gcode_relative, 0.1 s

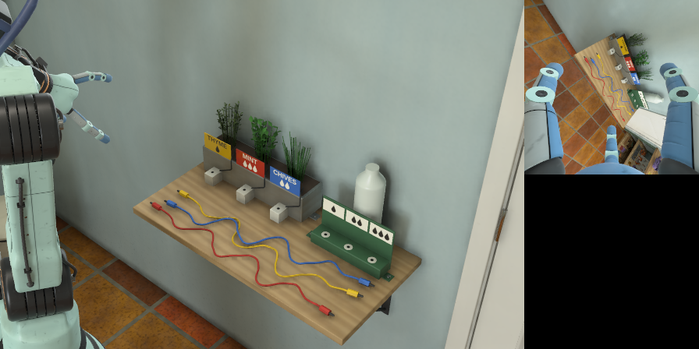R 216 339 412, 64 23 -73, 67 -64 38, 142, tips 0 -82 147, 71 41 147, -71 41 147. Base. Camera -115 -1028 1290, 38 69 -62, 87 -49 0

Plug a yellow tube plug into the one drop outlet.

G91 G1 X9.2 Y-9.2 Z-7.3 A-2.0 B0.7 C-0.5 S129.1
M100 (thumb) 0.0 7.0 0.0
M100 (index) -5.0 -3.0 0.0
M100 (middle) 5.0 -3.0 0.0
